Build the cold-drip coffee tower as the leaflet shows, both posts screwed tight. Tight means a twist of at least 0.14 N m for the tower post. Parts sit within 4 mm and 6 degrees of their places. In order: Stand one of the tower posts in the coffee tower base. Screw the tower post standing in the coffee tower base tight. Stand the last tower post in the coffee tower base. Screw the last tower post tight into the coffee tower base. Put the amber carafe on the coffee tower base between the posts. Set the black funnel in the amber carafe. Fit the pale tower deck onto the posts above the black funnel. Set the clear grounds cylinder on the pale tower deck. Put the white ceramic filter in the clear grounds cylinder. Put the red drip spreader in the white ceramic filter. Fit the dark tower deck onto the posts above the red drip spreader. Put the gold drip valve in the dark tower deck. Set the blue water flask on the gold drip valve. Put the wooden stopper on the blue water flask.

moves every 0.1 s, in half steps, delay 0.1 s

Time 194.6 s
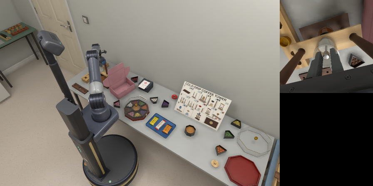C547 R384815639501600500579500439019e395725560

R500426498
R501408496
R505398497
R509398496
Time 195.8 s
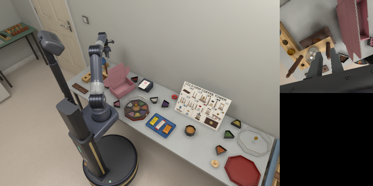C547 R411782632504600502565499424019e407706548

R608510470503522496500
R606508470503522496500
R606510468503524496500
R606510468503524496500
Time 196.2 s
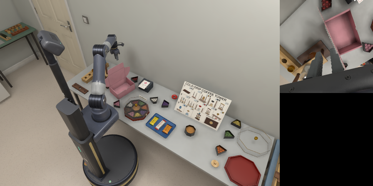C547 R434784626506600503551500414019e416702544

R606508470503522496500
R606508470501522496500
R606510470501522494500
R606510470501522494500
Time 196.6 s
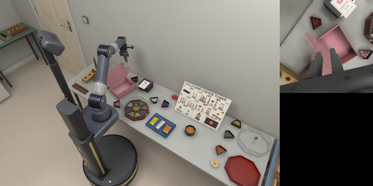C547 R457787620509600503536500407019e426702541

R604508469501522496500
R604510469501524496500
R606510470501524494500
R606510470501522494500
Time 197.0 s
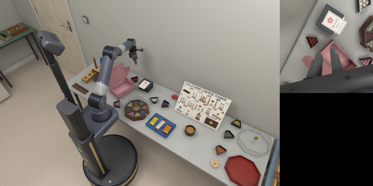C547 R480789614513599502519499402019e435704540

R606510468501522496500
R604508469501524496500
R598508470501522494500
R582508475501518494500
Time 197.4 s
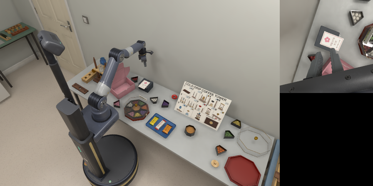C547 R503791608516599500502499400019e446710540

R565504480501514496500
R545502486500510498500
R527502489
R509500494
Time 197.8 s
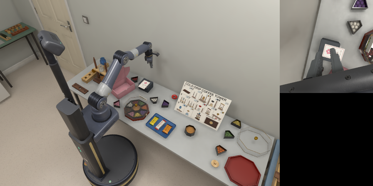C547 R516793604518598499492500400019e454716540

hold
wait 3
R498498500
R498500500500502500500
R498500500
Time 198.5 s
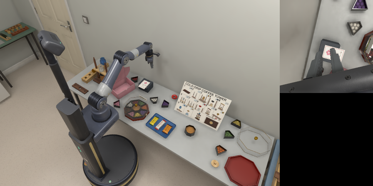C547 R516793604518598499492500400019e454716540

hold
hold
B500499500
B501493500
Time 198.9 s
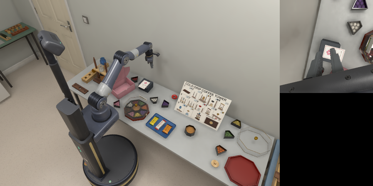C547 R516793604518598498492500400019e454716540

B502481500
B504468499
B506456499
B507448499
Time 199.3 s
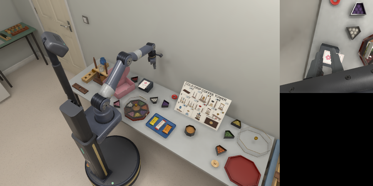C547 R525793599518598498491500400019e461716536

B507441500
B507438499
B508438499
B508442499
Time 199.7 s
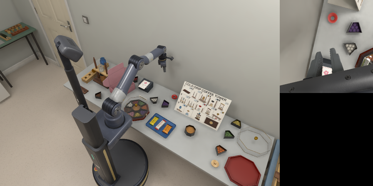C547 R548793587518598498491500400019e483716525

B506450499
B505461499
R494496499 B503472500
B502485500
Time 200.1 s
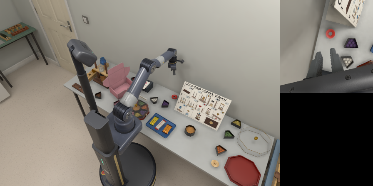C547 R567793577518598498491500400019e503716514

hold
hold
hold
hold
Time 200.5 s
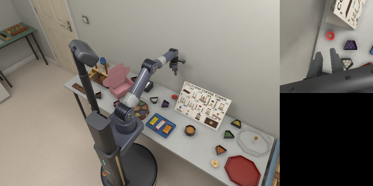C547 R568793576518598498491500400019e506716512

hold
R500524498500500500540
R500554498500500500540
R503582496500500500540
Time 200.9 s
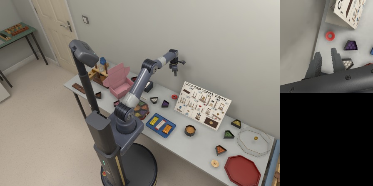C547 R568797576518598498491500400028e506717513

R503594496500500500540
R503602496500500500534
R501604496
R503602496
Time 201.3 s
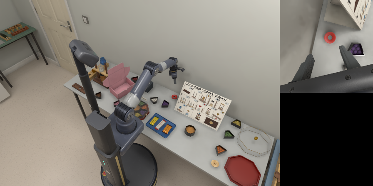C547 R569818576518598498491499400064e509724516

R502600498
R502588498
R500572498
R500552498
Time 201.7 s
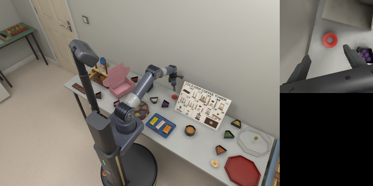C547 R570839576518598498491499400076e513736520

R500534498
R500516498
hold
hold
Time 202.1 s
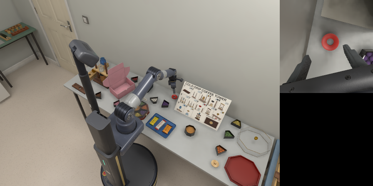C547 R570845575518598498491499400076e514742521

R503520493
R507544487
R509564483
R511568486502500498500
R506566489
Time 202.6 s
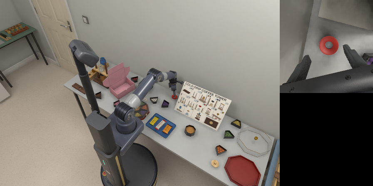C547 R571854573518598498491499400076e516747522

R503556494
R500542498
R498528498
R498514498
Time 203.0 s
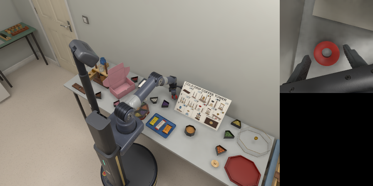C547 R572866572518598498491500400076e518756522

hold
hold
R500498498500500500476
hold
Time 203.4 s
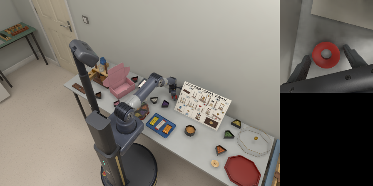C547 R572868572518598498491500400076e518758523

hold
hold
hold
hold
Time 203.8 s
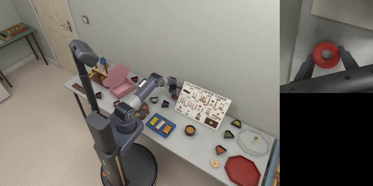C547 R572868572518598498491500400056e518758522

R498494500
R498472500
R500444498
R500416498
R498404498
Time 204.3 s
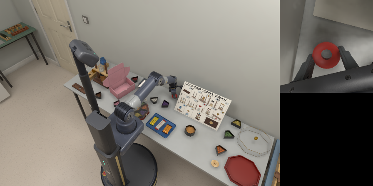C547 R572863572518598499491500400056e517753522

R496394499
R492396498500498502500
R480402498500490500500
R467410500500484500500
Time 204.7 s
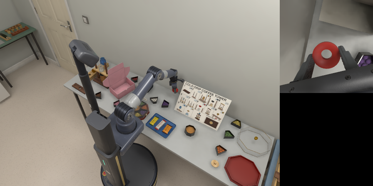C547 R571841572518598499492500400056e515737519

R451420503500478500500
R436426504498472500500
R428430504498466500500
R424434504500464502500
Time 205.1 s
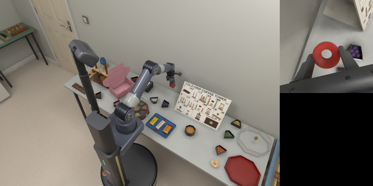C547 R561823573519598502508500400056e507720515

R422438503500464502500
R420434505500464500500
R422434503500464500500
R424434504500464502500
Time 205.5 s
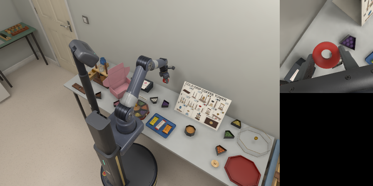C547 R545809574518598506534500406056e495706510

R422434503500464502500
R420436503500464500500
R422436503500464500500
R426438504500464500500
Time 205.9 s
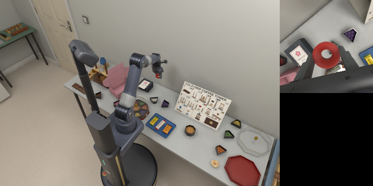C547 R528796575515598511559500419056e485696503

R434444503500468502500
R447454502500476502500
R461466501500482500500
R474478499500488500500
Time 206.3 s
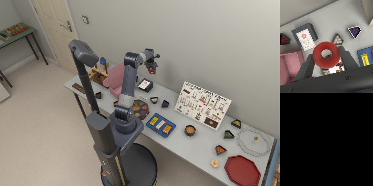C547 R513784576512598514576500435056e477690497

R486488499
R496496497500498500500
hold
hold
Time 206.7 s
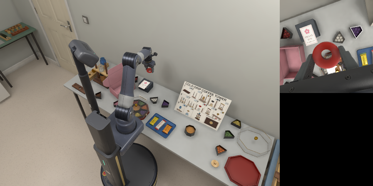C547 R510781576511598514580500440056e475688496

hold
hold
B500502500
B499507500
B497515499
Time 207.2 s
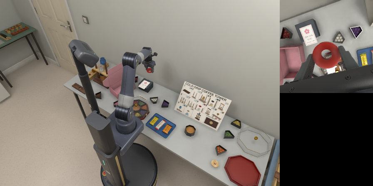C547 R509781577511598514580500440056e475688496

B496523499
B495530499
B494537499
B493543499
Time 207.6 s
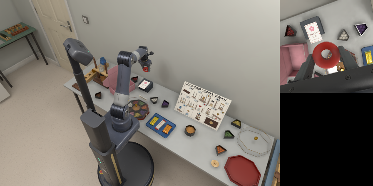C547 R500781581511598514579500439056e467688500

B492548498
B491554498
B490559498
B489564498
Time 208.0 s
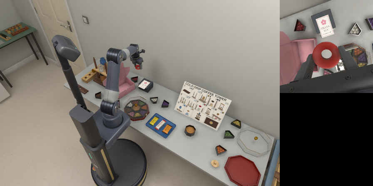C547 R481781590511598514579500439056e449688509

B489567498
B489568498
B488570498
B488571497
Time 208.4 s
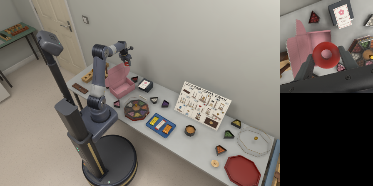C547 R455781604512598514579500438056e423688522

B488572497
B489568498
B489567498
B489565498
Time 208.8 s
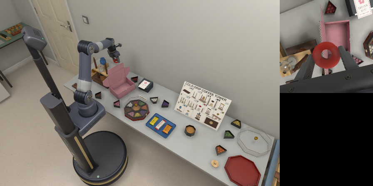C547 R428781617512598514578500438056e396688535

B489562498
R500498498 B490558498
B492552498
B493547498
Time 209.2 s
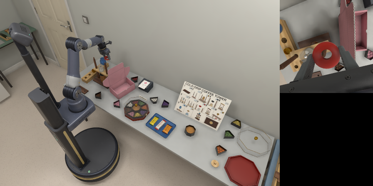C547 R406781629512598514578500437056e372688547

B493540499
B494533499
B496526499
B497519499
